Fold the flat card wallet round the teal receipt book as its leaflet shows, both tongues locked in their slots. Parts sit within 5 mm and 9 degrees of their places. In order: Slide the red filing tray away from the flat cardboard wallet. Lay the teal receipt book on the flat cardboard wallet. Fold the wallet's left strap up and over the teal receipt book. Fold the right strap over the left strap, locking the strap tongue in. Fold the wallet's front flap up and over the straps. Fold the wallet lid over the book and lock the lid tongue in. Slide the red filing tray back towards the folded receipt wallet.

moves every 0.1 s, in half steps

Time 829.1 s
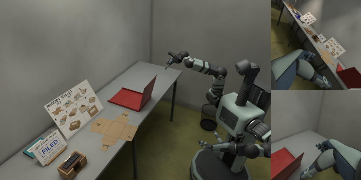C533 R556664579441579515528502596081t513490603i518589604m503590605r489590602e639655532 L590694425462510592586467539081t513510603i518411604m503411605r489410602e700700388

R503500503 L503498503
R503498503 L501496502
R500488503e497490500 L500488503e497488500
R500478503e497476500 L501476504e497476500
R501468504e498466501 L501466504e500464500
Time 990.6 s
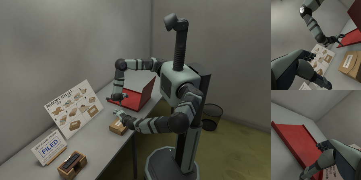C533 R467738570510596527535471589081t513489603i518589604m503590606r490590602e472641545 L469702475471585544547553429081t513511603i518411604m503411605r490410603e541640398

R490424464504474499500e533438449
R493440472503478497500
R497464484502486499500
R501484494
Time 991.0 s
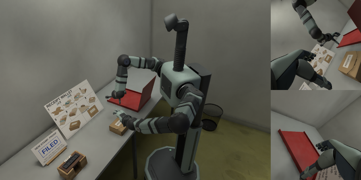C533 R465727564507595530522469592081t513489603i518589604m503590606r490590602e477631538 L469702474471585544547553429081t513511603i518411604m503411605r490410603e541640398

hold
hold
R501500502
hold
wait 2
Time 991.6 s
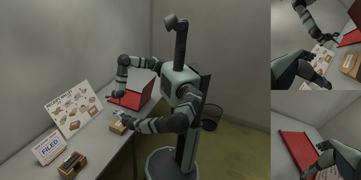C533 R465727564507595530522469592081t513489603i518589604m503590606r490590602e478630537 L469702475471585544547553429081t513510603i518411604m503411605r490410603e541640398

R501502504
hold
hold
hold
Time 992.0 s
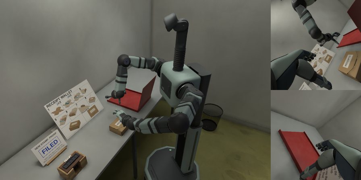C533 R465727565507595530522469592081t513489603i518589604m503590606r490590602e477630537 L469702475471585544547553429081t513511603i518411604m503411605r490410603e541640398

hold
hold
hold
hold
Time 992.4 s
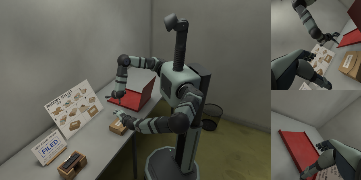C533 R465727564507595530523469592081t513489603i518589604m503590606r490590602e477630537 L469702475471585544547553429081t513510603i518411604m503411605r490410603e541640398

hold
hold
hold
hold
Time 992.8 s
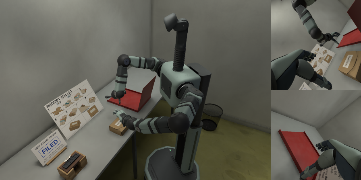C533 R465727564507595530523469592081t513489603i518589604m503590606r490590602e477630537 L469702475471585544547553429081t513511603i518411604m503411605r490410603e541640398

done
